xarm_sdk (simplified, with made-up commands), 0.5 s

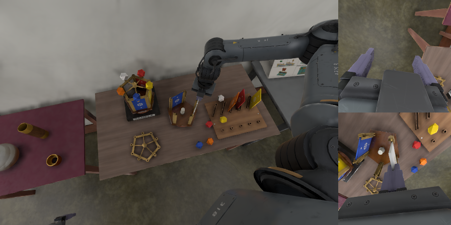R 368 -413 291, 0 -1 -100, -91 -42 0, 3. L 341 399 195, 1 0 -100, 82 -58 0, 94. Base. Camera 203 -41 956, 29 -28 -92, -69 -72 0
right.set_servo_cartesian([368.2, -413.3, 291.4, 179.8, -0.6, -65.4])
right.set_gripper_position(25)
left.set_servo_cartesian([340.7, 399.1, 195.5, 179.8, -0.3, 54.8])
left.set_gripper_position(850)
base.move(0.0, 0.0, 0.0)

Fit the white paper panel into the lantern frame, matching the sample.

right.set_servo_cartesian([368.9, -414.0, 257.5, 179.8, -0.6, -65.5])
right.set_gripper_position(0)
left.set_servo_cartesian([340.6, 399.2, 195.6, 179.8, -0.3, 54.8])
base.move(0.1, 0.1, 0.0)
